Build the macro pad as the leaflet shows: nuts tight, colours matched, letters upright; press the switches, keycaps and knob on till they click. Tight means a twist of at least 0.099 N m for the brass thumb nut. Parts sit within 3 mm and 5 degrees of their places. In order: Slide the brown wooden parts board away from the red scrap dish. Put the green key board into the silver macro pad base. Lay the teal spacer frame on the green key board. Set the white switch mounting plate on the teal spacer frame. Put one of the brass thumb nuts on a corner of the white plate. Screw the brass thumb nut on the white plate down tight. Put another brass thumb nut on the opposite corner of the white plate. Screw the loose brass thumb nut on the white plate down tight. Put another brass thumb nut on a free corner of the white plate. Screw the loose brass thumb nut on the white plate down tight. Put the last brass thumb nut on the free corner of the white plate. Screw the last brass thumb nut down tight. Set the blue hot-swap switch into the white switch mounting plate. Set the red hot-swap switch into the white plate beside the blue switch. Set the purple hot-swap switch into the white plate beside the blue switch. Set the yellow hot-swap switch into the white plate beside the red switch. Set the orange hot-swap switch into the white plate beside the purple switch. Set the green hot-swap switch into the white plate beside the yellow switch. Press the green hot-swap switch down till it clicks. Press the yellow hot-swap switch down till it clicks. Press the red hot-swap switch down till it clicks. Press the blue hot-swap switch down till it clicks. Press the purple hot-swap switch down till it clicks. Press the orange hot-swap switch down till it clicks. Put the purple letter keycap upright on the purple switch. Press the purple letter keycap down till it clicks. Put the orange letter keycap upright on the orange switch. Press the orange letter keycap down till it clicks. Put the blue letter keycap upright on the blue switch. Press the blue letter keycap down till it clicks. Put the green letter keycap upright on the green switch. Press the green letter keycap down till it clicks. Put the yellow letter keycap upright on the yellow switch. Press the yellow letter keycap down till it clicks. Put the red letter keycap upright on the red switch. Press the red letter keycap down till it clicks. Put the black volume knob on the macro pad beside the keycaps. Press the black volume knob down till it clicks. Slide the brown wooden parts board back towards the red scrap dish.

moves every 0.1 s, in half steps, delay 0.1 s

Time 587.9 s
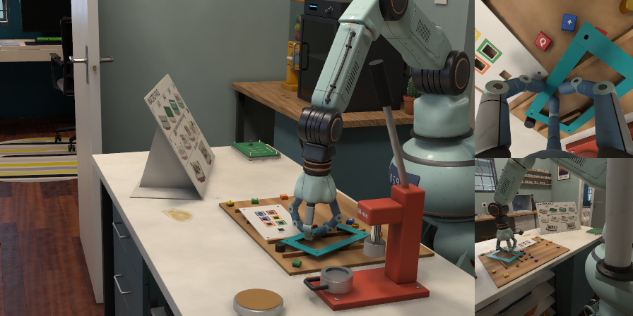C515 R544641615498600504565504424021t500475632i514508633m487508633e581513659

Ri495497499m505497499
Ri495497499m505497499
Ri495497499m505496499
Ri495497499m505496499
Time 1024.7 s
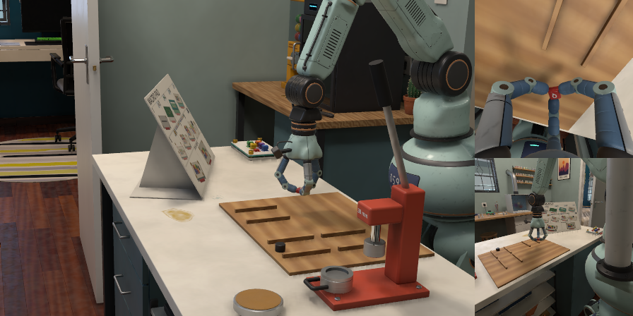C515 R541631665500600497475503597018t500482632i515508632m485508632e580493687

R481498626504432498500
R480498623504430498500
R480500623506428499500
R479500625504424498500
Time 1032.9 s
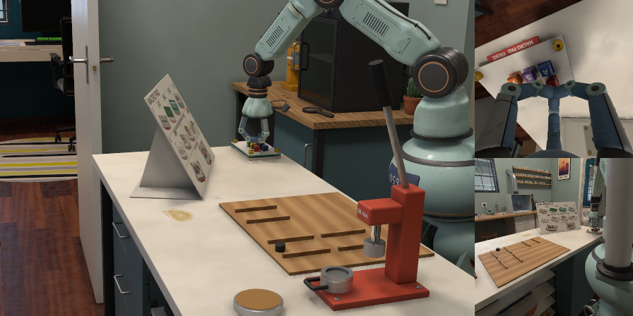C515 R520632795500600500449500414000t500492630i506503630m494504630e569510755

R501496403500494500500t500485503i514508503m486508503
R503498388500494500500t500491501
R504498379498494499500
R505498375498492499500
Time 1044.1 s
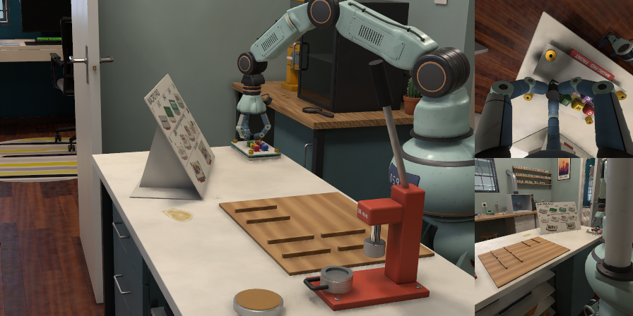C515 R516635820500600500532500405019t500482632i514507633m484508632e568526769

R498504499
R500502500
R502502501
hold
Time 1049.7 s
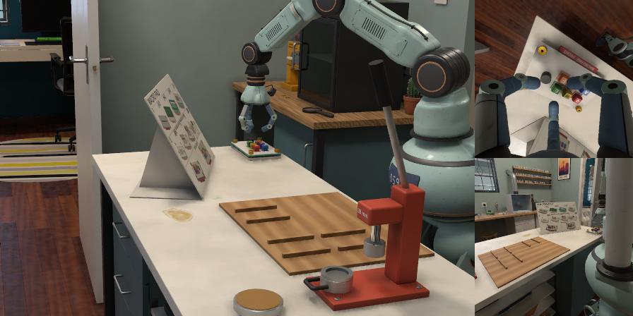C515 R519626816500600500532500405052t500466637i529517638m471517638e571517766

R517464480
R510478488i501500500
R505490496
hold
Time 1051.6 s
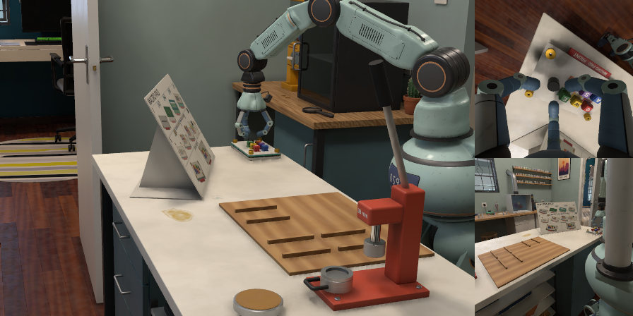C515 R515634820500600500532500405040t500469633i523513633m477513633e569525769

R500510500t500505500i495497500m505498500
R500516500t500506500i496497500m505497500
R500518500i496497500m504497500
R500516500t500505500i495497500m505497500
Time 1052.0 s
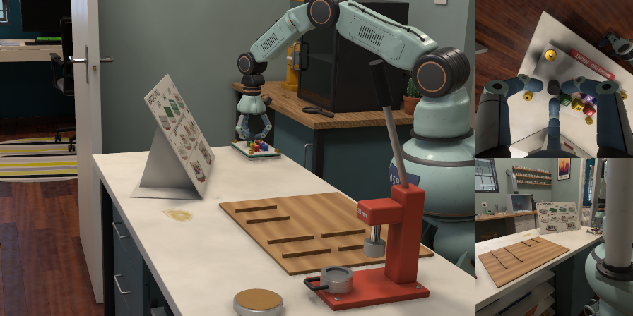C515 R515636820500600500532500405027t500475633i517510633m483510633e568526769

R500512500t500504500i495497500m505497500
R500510500t500505500i499500500m500500499
Rt500505500i500500499m500500499
Rt500505500
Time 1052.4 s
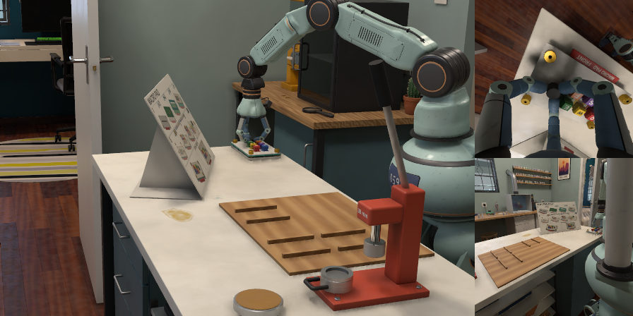C515 R515638820500600500532500405019t500480633i515508634m486508634e568528769

Rt500502498i494496496m506496497
Rt500508494i484491490m515491490
R500498500t500514489i478487482m522487482
R500478500t500516488i477487480m523487480
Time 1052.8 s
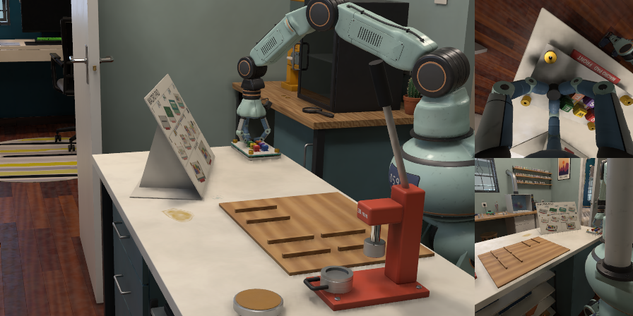C515 R515639820500600500532500405017t500483632i514508632m486508632e568528770

R502454501t500512492i482491486m518490486
R510438492t500504498i493497496m506496496
R518434483t500498500i501500499m499500499
R523436475t500496500i503501499m497501499
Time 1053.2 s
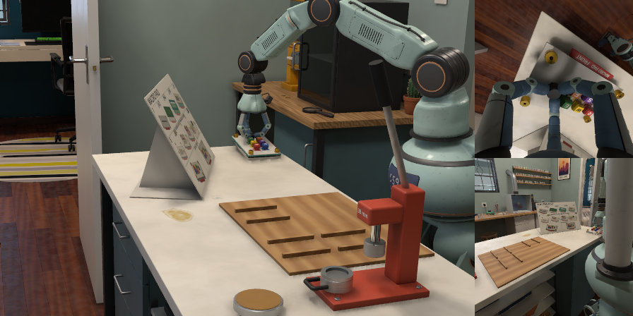C515 R516633819500600500532500405016t500483632i514508633m487509634e569523768

R526444471t500490500i511506501m489506501
R522458476t500484503i519512507m480511507
R515472484t500483507i517510507m483510507
R507484493i512507506
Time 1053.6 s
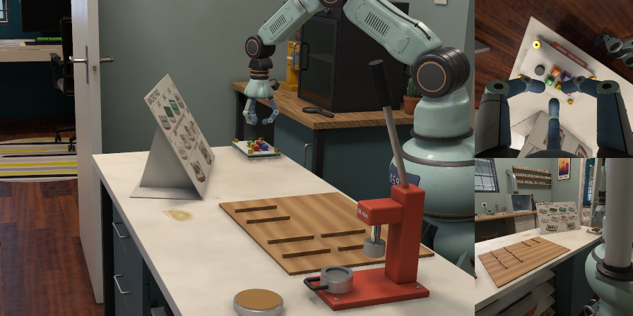C515 R521621814500600501532501405034t500474633i521512633m479512634e574510763

hold
R500500500
Rt500499501
hold
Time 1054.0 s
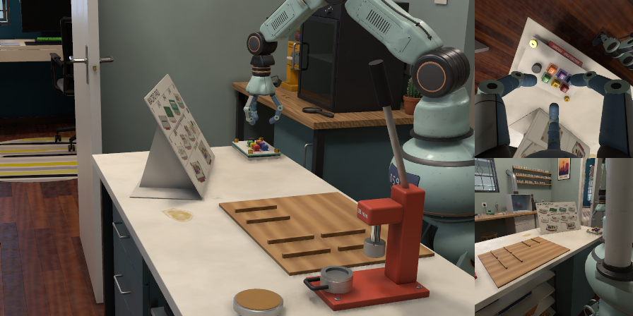C515 R522619813500600500532500405059t500462639i533518639m468519639e575508762

hold
hold
hold
R494512510t500508495i489494493m510494493
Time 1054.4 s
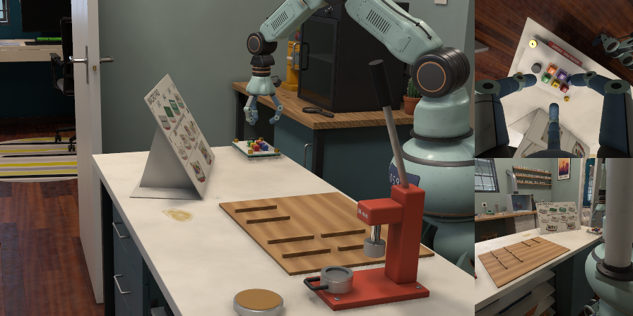C515 R522619813500600500532500405060t500462640i533518639m468519639e575509762

R484526521t500513492
R480540528t500511494m509494495
R478546531i493496498m506496498
R481544526m505497499
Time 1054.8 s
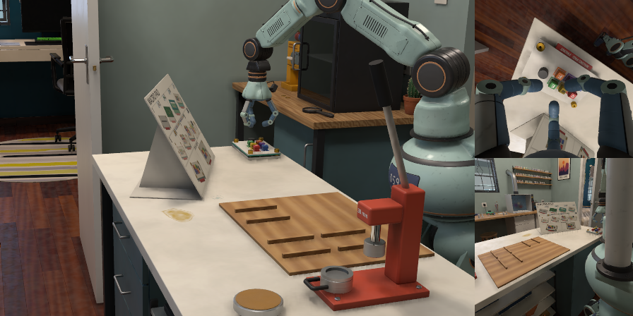C515 R519625817500600500532500405036t500474633i523513633m477513633e572515765

R485538519t500502500m504498500
R491532511t500505499
R497524505t500505498i498499498m502499498
R499512502t500503500i499500500m501500500
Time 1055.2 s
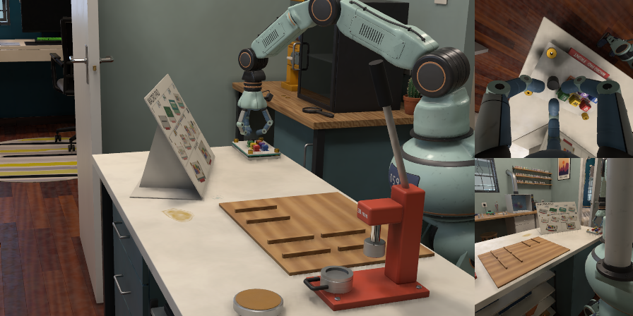C515 R516633821500600500532500405027t500477633i519510633m482511633e569524769

Rt500502499i495498498m505497498
Rt500499501i501501501m499500501
Rt500500501i501501501
Rt500504501i497498501m503498501
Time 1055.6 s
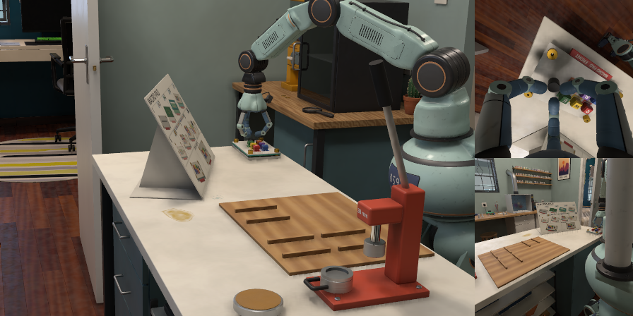C515 R516634821500600500532500405023t500479632i517510632m484509632e569525769

Rt500505500i496498501m504498501
Rt500505499i496497500
Rt500505500i496497500m505498500
Rt500504500i495497500m505497500
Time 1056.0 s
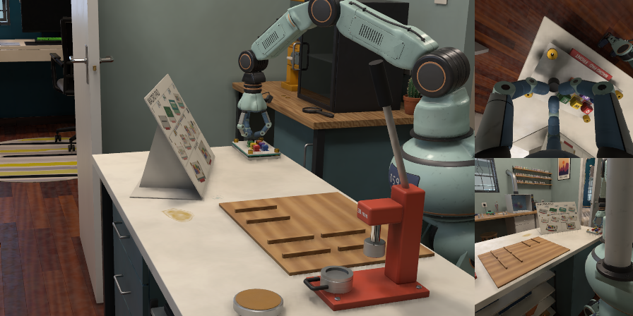C515 R516634821500600500532500405015t500484632i514508633m486508633e569525769

Rt500504500m505497500
Rt500504500i495497500m505497500
Rt500505500i495497500m505497500
Rt500505500i495497500m505497500
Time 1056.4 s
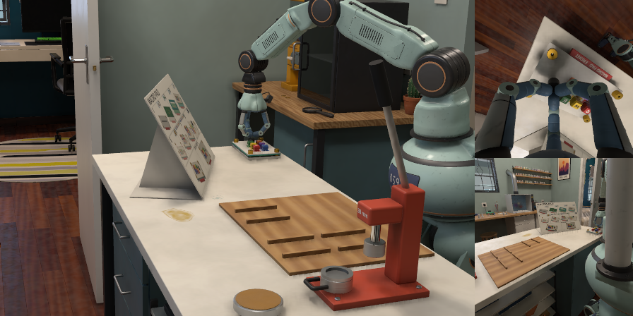C515 R516634821500600500532500405003t500489633i508505633m492505633e569525769

Rt500505500i496498499
Rt500501499i497499498m503499498
Rt500503498i495497496m505497496
Ri494497496
Rm506497496
Rt500503498
hold
R500506500
R500512500
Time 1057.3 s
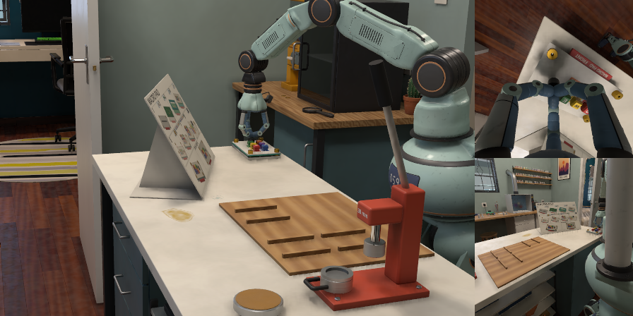C515 R516634821500600500532500405000t500492633i507503634m494503634e569525769

R500514500
R500512500
R500514500
R500520500
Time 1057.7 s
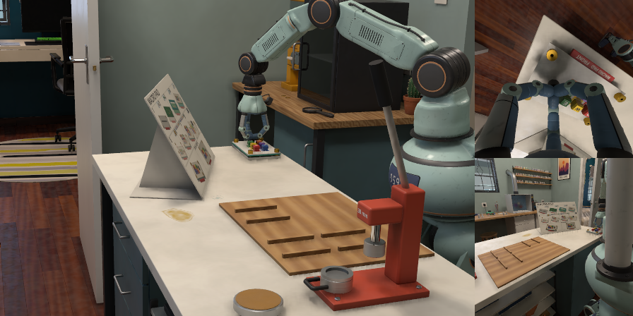C515 R516636821500600500532500405000t500492633i507503633m494503633e569526770

R500522500
R500524500m505498498
Rt500505497i491496495m509496495
Rt500512492i483491487m517491487
R499524502t500517487i476487478m524487478
Rt500517487i476487477m524487477
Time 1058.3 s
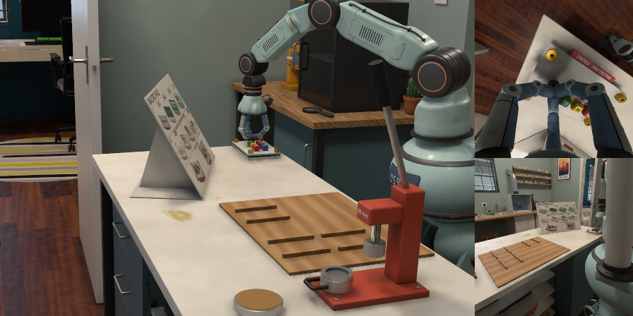C515 R516636821500600500532500405000t500493632i507503632m494503632e568526770

R502522501i477487478m523487478
R502518501
R502498501
R503474499t500515488i478487479m522487479
R509456489t500509492i485492486m515492486
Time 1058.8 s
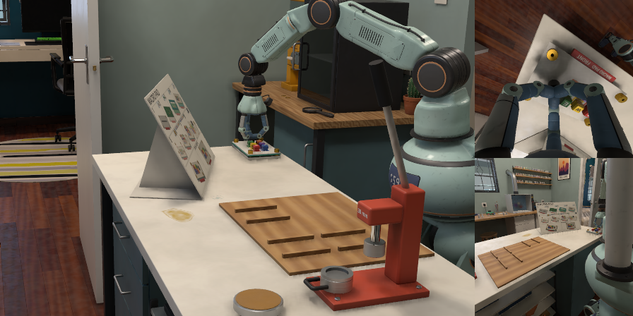C515 R516636821500600500532500405000t500494632i505503632m495503632e568526770

R518448476t500495498i501501496m499501496
R522448469t500484502i513508500m487508500
R522448469t500484502i514509501m485509501
R519456474
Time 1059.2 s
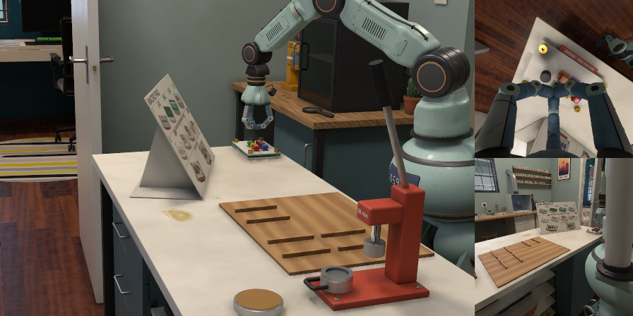C515 R519626817500600500532500405003t500489631i508504630m492504630e572516765

R514470483t500496500
R507486493
hold
R500500500
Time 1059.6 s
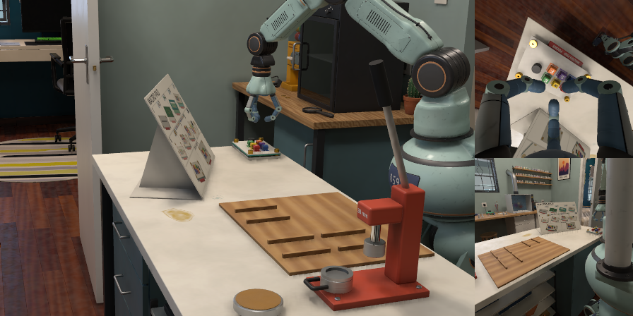C515 R522619813500600500532500405030t500477633i520511633m480512632e575508762

hold
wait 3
Rt500503502i500500502m501500502
Rt500516506i499500510m500500510
Rt500534507i499502518m504497518
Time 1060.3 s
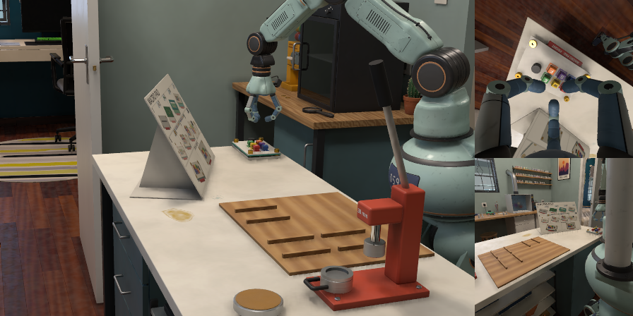C515 R522619813500600500532500405030t500478633i520512633m480512633e575508762

Rt500546499i497503519m505496519
Rt500539492i492500512
hold
Rm504497500
